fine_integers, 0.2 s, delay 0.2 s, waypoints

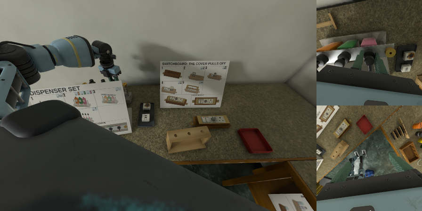R 438 -358 499, 0 0 -100, 0 -100 0, 110. L 519 513 151, 0 0 -100, 8 -100 0, 30. Base. Head 25 50. Camera 140 33 585, 58 27 -77, 42 -91 0
43812,-35781,49862,31415,-25,25,11000,51872,51347,15130,31379,1288,12,3028,0,0,0,4372,8744

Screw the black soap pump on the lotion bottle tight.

43848,-35733,49780,31412,-11,14,11000,51927,51288,15231,31380,1133,22,4429,-22,33,1,4367,8744
